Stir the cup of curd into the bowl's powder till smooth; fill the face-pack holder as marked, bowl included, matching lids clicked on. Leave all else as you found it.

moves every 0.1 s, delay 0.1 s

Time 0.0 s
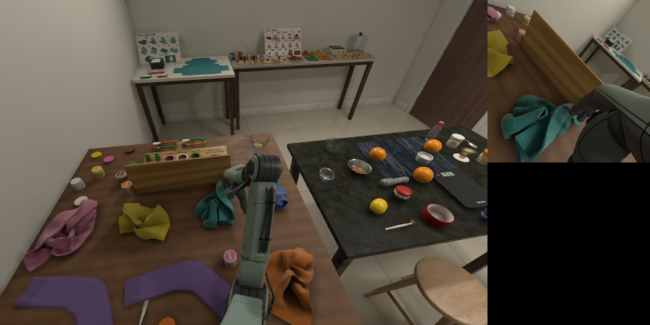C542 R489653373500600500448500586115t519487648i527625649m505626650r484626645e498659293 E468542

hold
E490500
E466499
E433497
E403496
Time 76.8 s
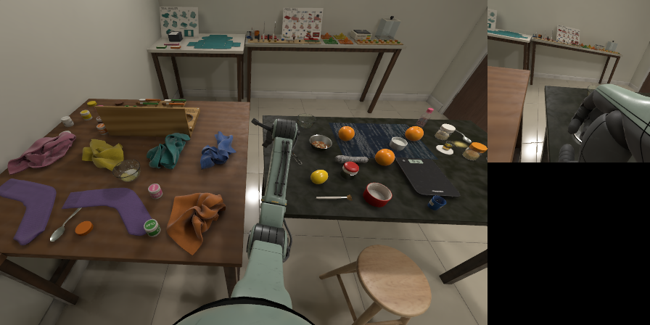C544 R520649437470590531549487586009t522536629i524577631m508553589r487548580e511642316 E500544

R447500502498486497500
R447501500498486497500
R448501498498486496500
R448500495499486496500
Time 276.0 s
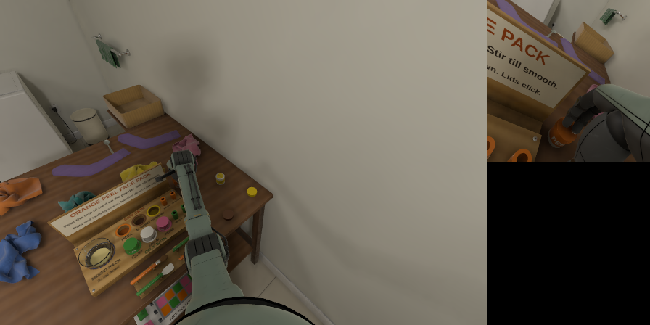C544 R421691415499600502450498587059t520518649i531596650m508595650r487549580e471645310 E500544

R490493516i500499500m500499500
R489498519i499497500
R489502519
R493509512m500499499
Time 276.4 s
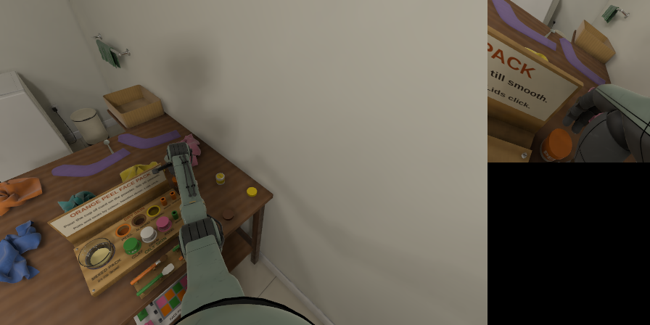C544 R417689422500600500450500587059t520517649i531595650m508595650r487549580e468637317 E500544

R498515503
R500515499
R500510500
R500505500
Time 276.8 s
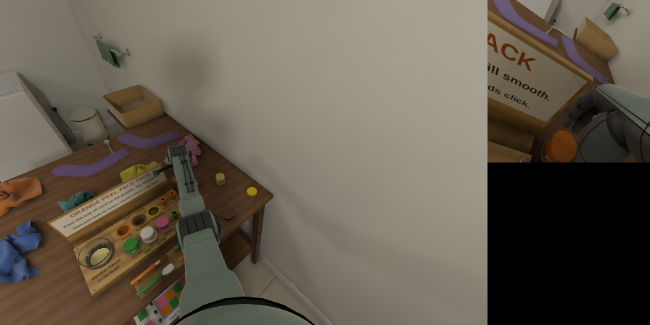C544 R416694424500600500450500587058t520518649i530595650m508594650r487549580e466633320 E500544

R500502500
hold
hold
hold
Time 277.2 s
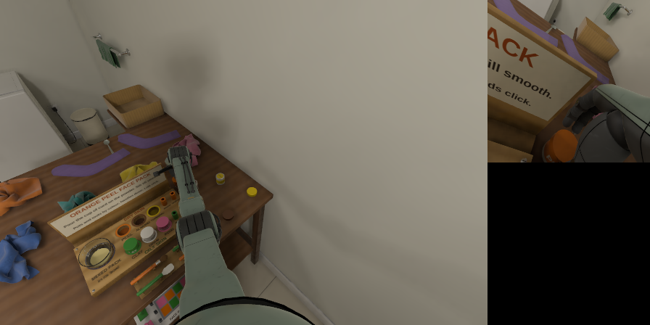C544 R416695424500600500450500587058t520518649i530595650m508594650r487549580e466633320 E500544

hold
Rt500503500i500496500m500497500
Rt500505500i500495500m500495500
Ri500494500
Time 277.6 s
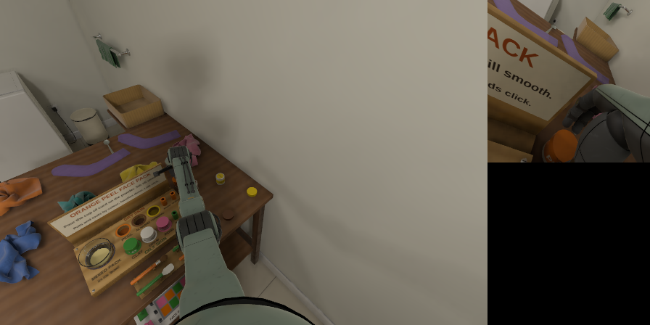C544 R416695424500600500450500587055t520519649i530593650m508593650r487549580e466633320 E500544

Rt500504500i500494499m500495500
Rt500504500i500494500m500496501
Rt500504500i500494500m500496500
Rt500499500i500501500m500495500
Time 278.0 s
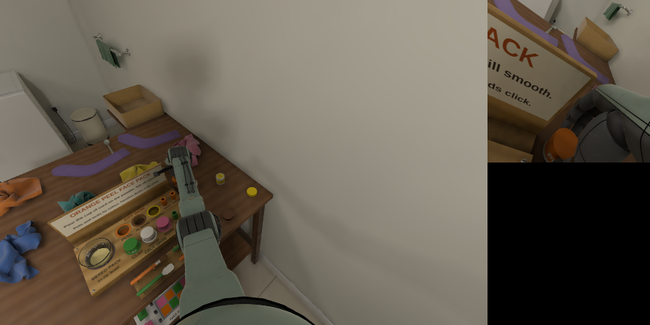C544 R416695424500600500450500587044t520523649i531586650m508587650r487549580e466633320 E500544

Rm500494500
hold
Rt500512498i500493499m500497499r500500499
Rt501523496i499488498m500494497r500500496
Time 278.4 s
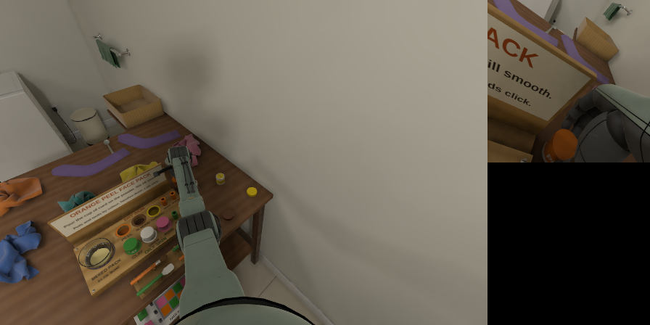C544 R416695424500600500450500587045t520521649i531587650m508582650r487549580e466633320 E500544

Rt502531493i499485497m499490496
R500498500t502528493m499488495r500500496
R500494500i498485497m500487495r500500497
R500489500m500487495r500500497
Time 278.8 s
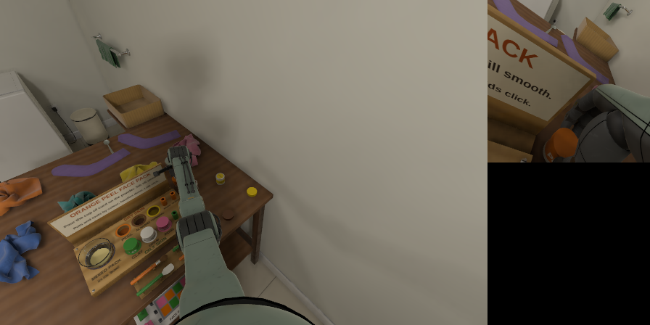C544 R416695424500600500450500587039t520526649i531584650m507583650r487549575e466633320 E500544

R500485500r500500497
R500484500r500501497
R500486500
R500491500r500501497
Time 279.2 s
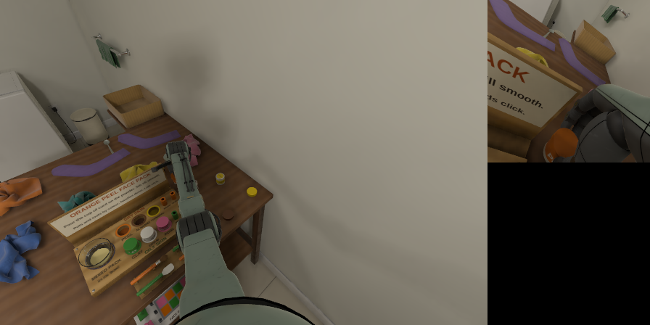C544 R416688424500600500450500587039t520525649i531584650m508583650r487549571e466633320 E500544

R500496500
hold
Ri498485496r500501498
hold
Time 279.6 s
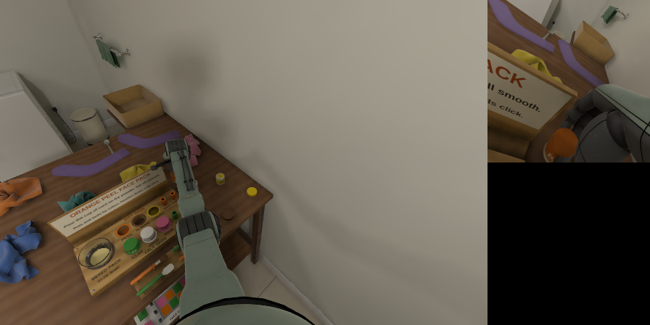C544 R416687424500600500450500587039t520525649i531584650m508583650r487550569e466633320 E500544

R501496498
R502490496501500501500
R503488491503501501500
R506490483505502502500
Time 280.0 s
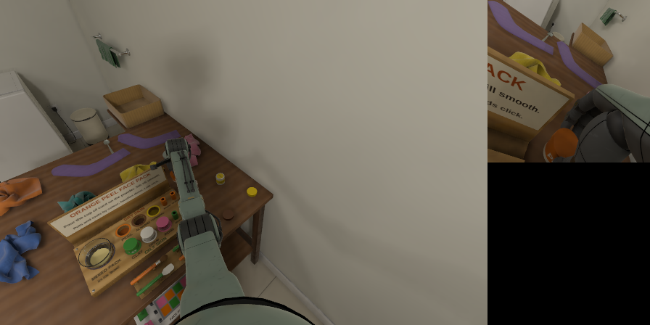C544 R417684422499600501450498587039t520525649i531584650m508583650r487551567e467634318 E500544

R507492477506502503500
R507493473506502503500
R506492470506503504500
R506492467506504504500
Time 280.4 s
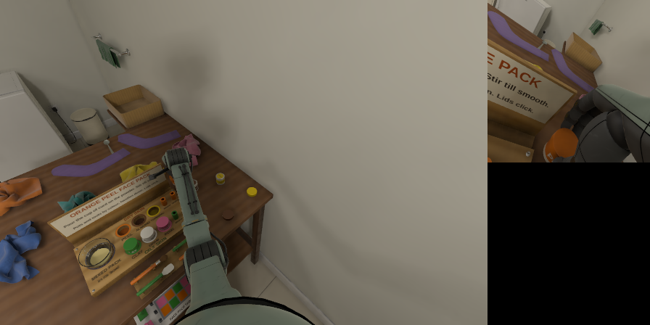C544 R419680412495599511454488588039t520525649i531584650m508583650r487551567e471648306 E500544

R501492462505507504500
R494491456504510505500
R484493455501510504500
R473497458497508501500
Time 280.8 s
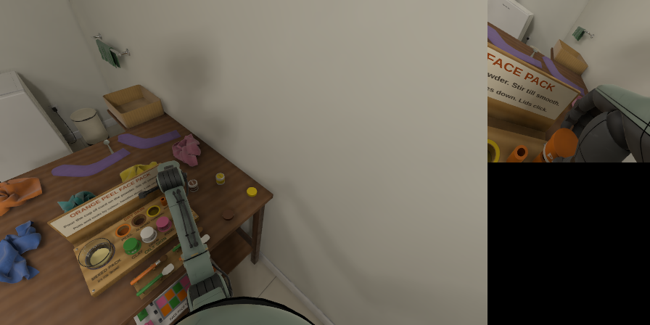C544 R418676395490597520466478591039t520525649i531584650m508583650r487551567e474660289 E500544

R464500463495505499500
R460503466494502497500
R460503467493501496500
R460503467492500496500
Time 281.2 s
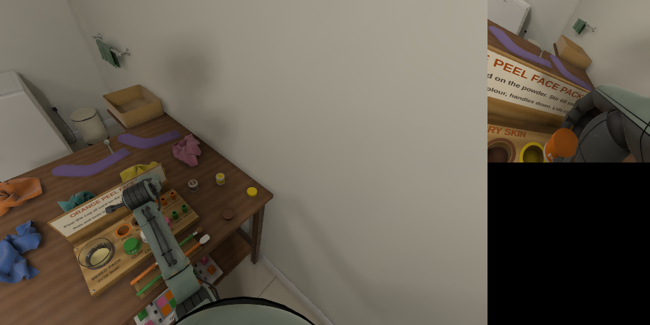C544 R403676378493599514471485595039t520525649i531584650m508583650r487551567e468662281 E500544

R460503469492499497500
R463503472493499497500
R470503478494499497500
R479502485496499497500
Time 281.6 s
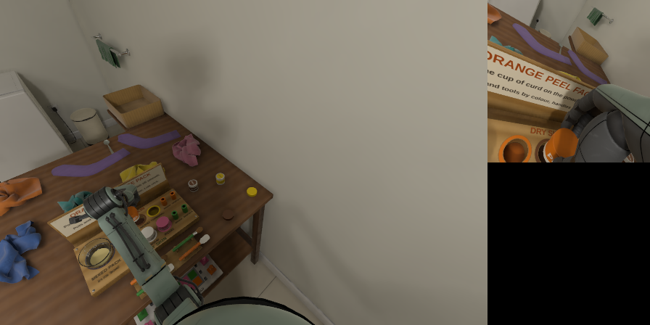C544 R386678364498600503470497595039t520525649i531584650m508583650r487551567e458658281 E500544

R488501492498499499500
hold
hold
R500500499
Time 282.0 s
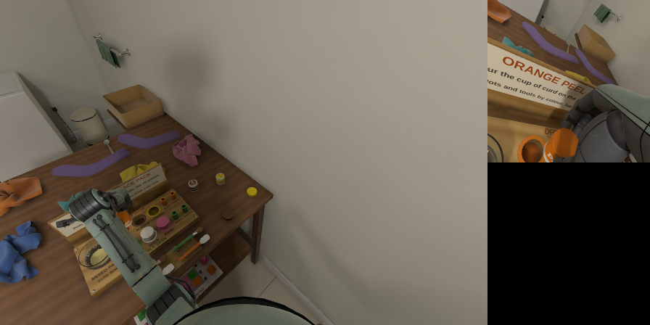C544 R382679361500600500470500595039t520525649i531584650m508583650r487551567e454656281 E500544

R494506497500500501500
R488512495500500502500
R488517495500500502500
R490520496500500502500
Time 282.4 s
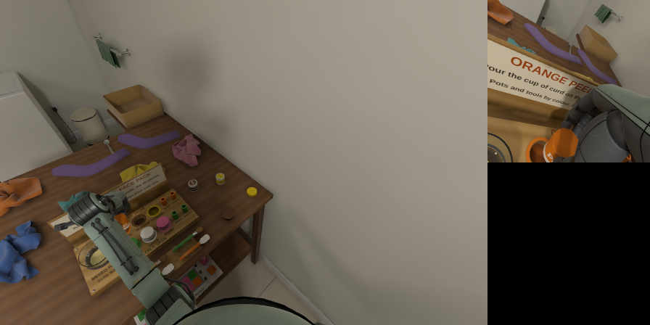C544 R378682360498600500469499595039t520525649i531584650m508583650r487551567e453656280 E500544

R494519497
R498516499
R500513500
R501512500
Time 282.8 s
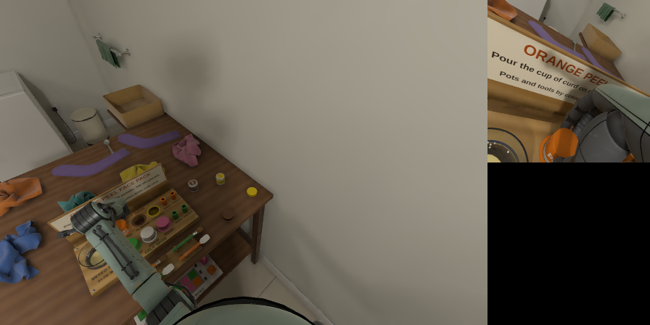C544 R376690359497600500469499595039t520525649i531584650m508583650r487551567e454657278 E500544

R501507500
hold
hold
hold
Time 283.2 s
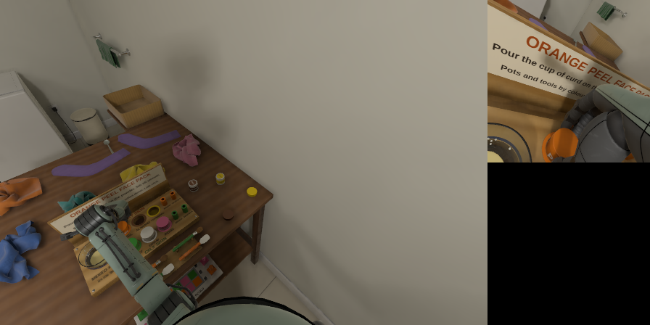C544 R376693359497600500470499595039t520525649i531584650m508583650r487551567e455658278 E500544

hold
hold
R499499499
hold
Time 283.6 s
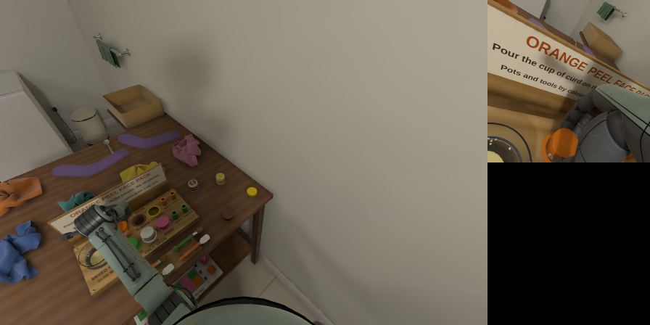C544 R376693359497600500470499595039t520525649i531584650m508583650r487551567e455658278 E500544

hold
hold
Rt501514497i499492498m500494498
Rt499500500i500499500m500499500
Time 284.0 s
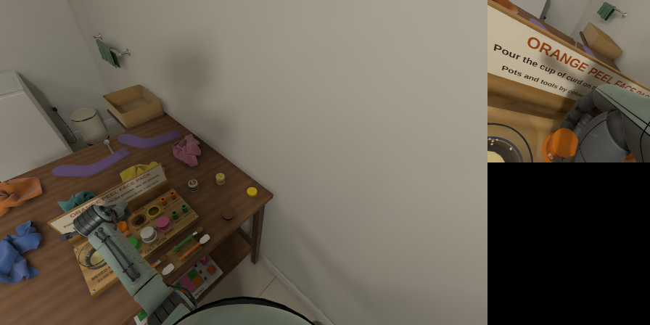C544 R376693359497600500469499595039t520525649i531584650m508583650r487551567e455658278 E500544

Rt500499500i500501500m500501500
Ri500501500
Rt500501500i500501500m500501500
Rt501500500i500501500m500501500
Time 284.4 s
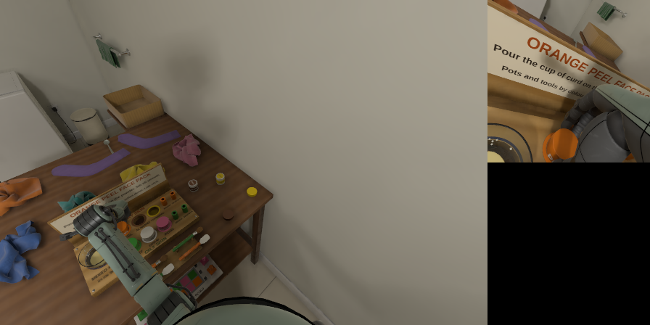C544 R376693359497600500470499595043t519523649i531586650m508584650r487551567e455658278 E500544

Rt500496500i500505500m500505500r500500501
Rt500494500i500509500m500510500r500498506
Rt500495500i500507500m500508500r500497508
Rt500499500i500503500m500504500r500498508
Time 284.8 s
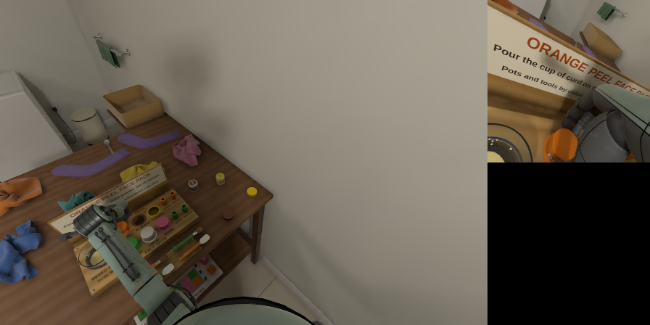C544 R376693359497600500470499595055t519518649i531592650m508592650r487549571e455658278 E500544

Rr500500506
Ri500499500r500500504
Rt500501500r500500503
hold
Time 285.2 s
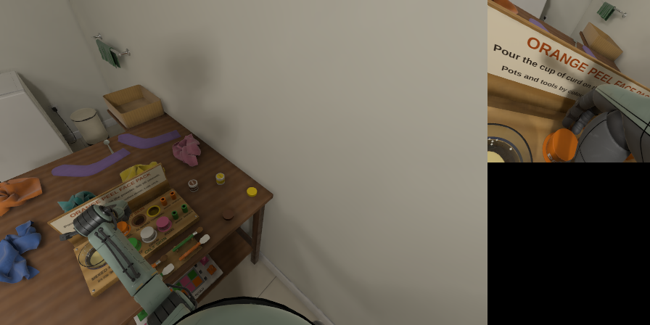C544 R376693359497600500469499595056t520518649i531593650m508594650r487548579e455658278 E500544

hold
R500490500t500499500i500501500m500501500
R501480501
R506478503500502500500
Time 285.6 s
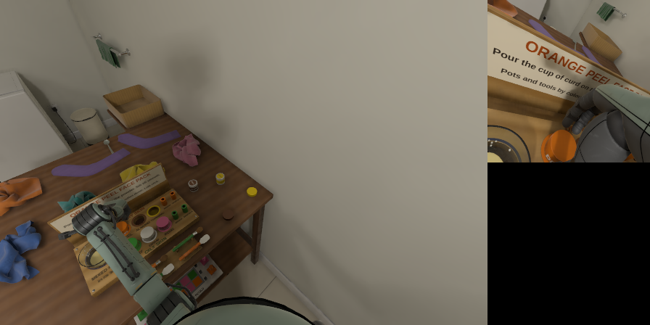C544 R376690359497600500469499595056t520518649i531594650m508594650r487548580e455658278 E500544

R515483505500505500500
R527489509500508500500
R538494514499512500500
R546495518499515499500
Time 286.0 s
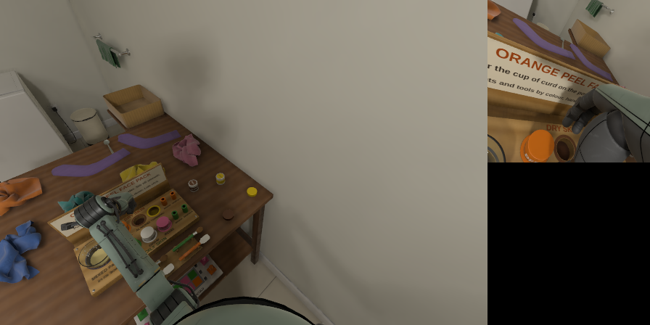C544 R385683362497600501479499598057t520518649i531594650m508594650r487548580e456658279 E500544

R550496518500516499500
R551497518500517499500
R551498519500517499500
R551498519500517499500
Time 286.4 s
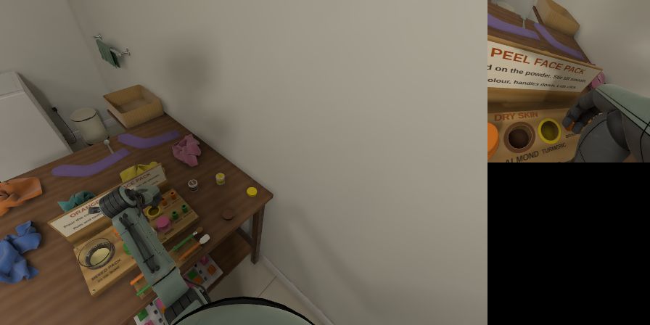C544 R407681370497600501504499600057t520518649i531594650m508594650r487548580e462660280 E500544

R551498519499517499500
R551499519499516499500
R551499519500516499500
R551499519500517499500
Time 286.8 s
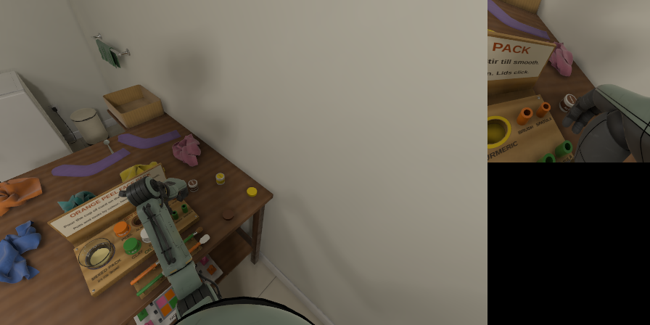C544 R430681378497600500529501596057t520518649i531594650m508594650r487548580e469661283 E500544

R551500519500517499500
R551501519500517498500
R550502519500517498500
R551502519500517499500
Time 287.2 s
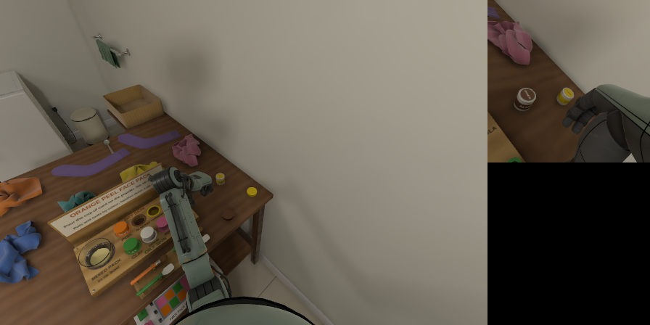C544 R453681387498600500553500585057t520518649i531594650m508594650r487548580e474661287 E500544

R551503519500516499500
R550504519500516499500
R550505519500516499500
R550507519500516499500
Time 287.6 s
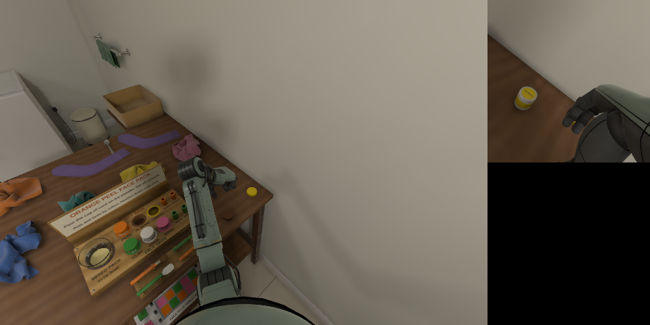C544 R476683395499600500573501568057t520518649i531594650m508594650r487548580e479658294 E500544

R550508519500517499500
R547509517500516499500
R542508516500514499500
R532506512501510499500
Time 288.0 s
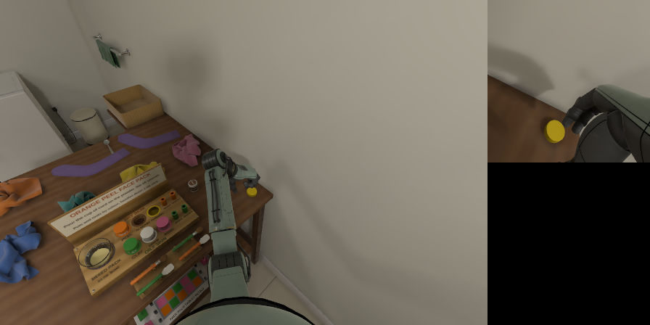C544 R497687403499600499587501548057t520518649i531594650m508594650r487548580e485654302 E500544

R521505508501506499500
R510502504500503499500
hold
hold
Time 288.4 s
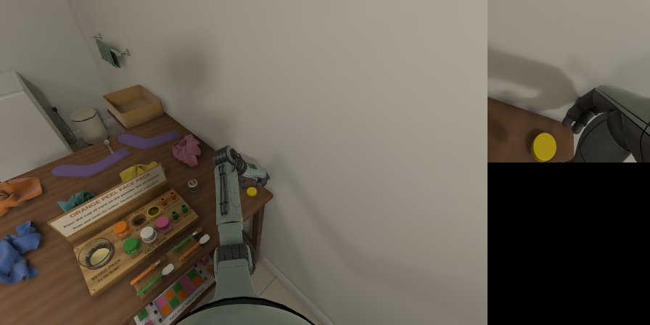C544 R506688406500600499591500541057t520518649i531594650m508594650r487548580e488651307 E500544

hold
R500508503
R501517506
R502524508
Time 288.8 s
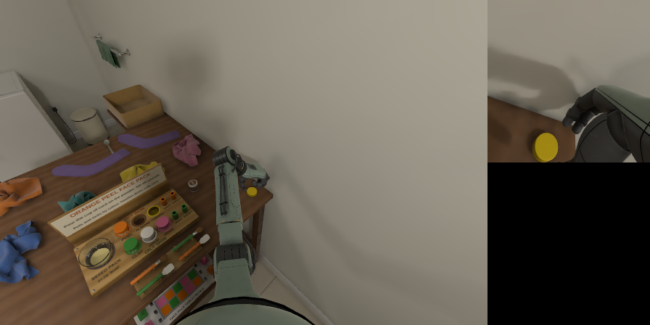C544 R506691407500600499591500541057t520518649i531594650m508594650r487548580e488651307 E500544

R502527509
R501523506
R500516502
R500508500
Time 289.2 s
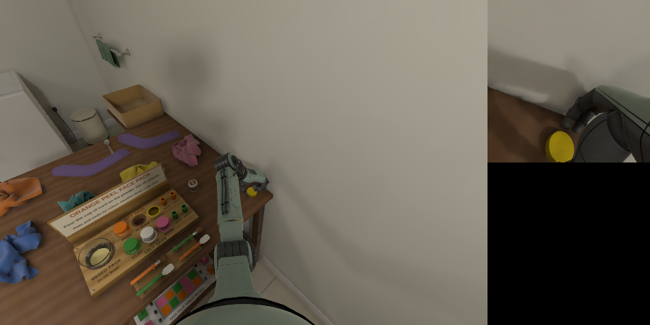C544 R506701410500600499591500541057t520518649i531594650m508594650r487548580e489650309 E500544

hold
hold
Rt500504500i500496500m500496500
Rt500505500i500494500m500495500
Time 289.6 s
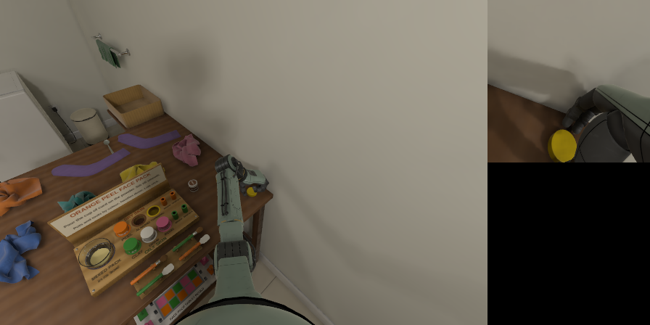C544 R506702410500600500591500541057t520518649i531594650m508594650r487548580e489650308 E500544

Rt500505500m500495500
Rt500505500i500494500m500495500
Rt500504500i500494500m500495500
Rt500504500i500494500m500495500
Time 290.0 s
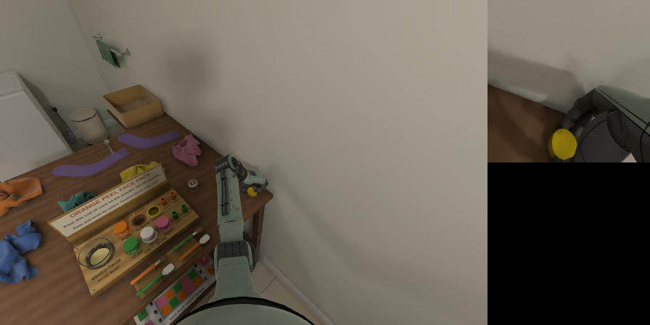C544 R506702410500600500591500541045t520523649i531587650m508588650r487548580e489650308 E500544

Rt500499500i500499500m500495500
Rm500495500
Rt501511498i499493498m500496498r500500499
Rt502523495i498488497m500494497r500500496
